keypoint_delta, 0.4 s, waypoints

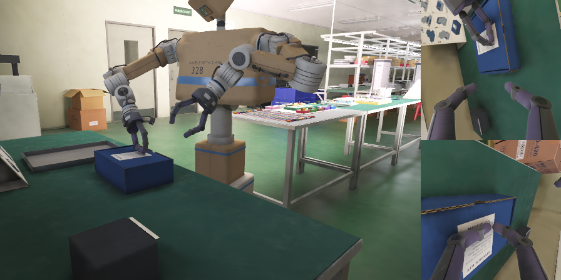R -224 264 977, 39 70 -60, 48 -71 -52, 1, tips 0 -7 145, 0 10 147. L -92 175 922, -67 70 -26, 62 71 34, 50, tips 0 34 146, 0 -33 146. Base. Camera 1159, 0 23 97, 100 -1 0

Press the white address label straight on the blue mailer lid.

R500485500497504502502498497t500496501i500499500 L500500500503503502497497498t500500500i500500500 B500500500
